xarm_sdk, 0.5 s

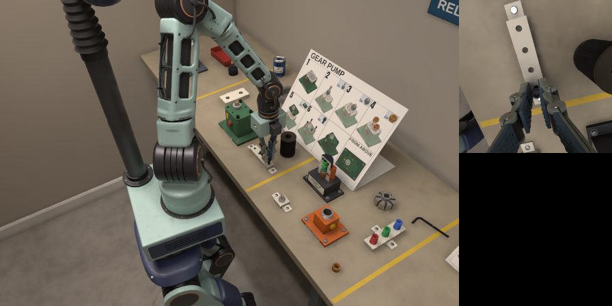R 341 138 912, 0 0 -100, 99 13 0, 12. Base. Camera -48 -648 1805, 22 67 -71, 93 -37 -6
arm.set_servo_cartesian([341.4, 137.7, 912.4, 180.0, 0.1, 97.3])
arm.set_gripper_position(73)
base.move(0.0, 0.0, 0.0)

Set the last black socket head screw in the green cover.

arm.set_servo_cartesian([340.4, 140.5, 966.9, 179.8, 0.0, 104.6])
arm.set_gripper_position(0)
base.move(-0.2, 0.1, 0.0)
